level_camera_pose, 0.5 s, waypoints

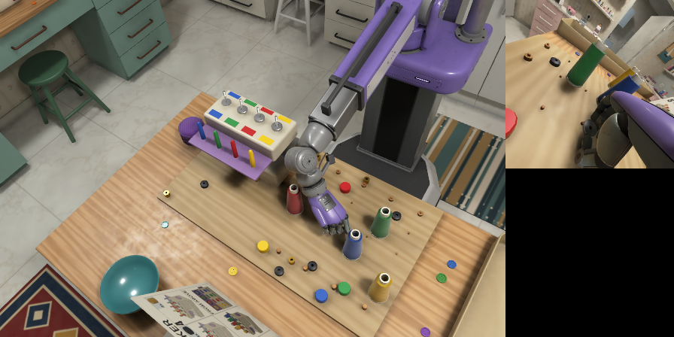R 110 1029 517, 3 100 -4, 58 -5 -81, 13, tips 17 25 104, 17 69 105, 6 36 86, -9 31 78, -18 32 70. Base. Camera 1037, -9 81 58, 99 11 0
R528757379503600496558495419013t500500500i500500500m500500500r500500500l500500500 B500500500

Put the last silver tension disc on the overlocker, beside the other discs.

R528758379504600495558494419000t501506499i501495498m501497492r500498493l502498492
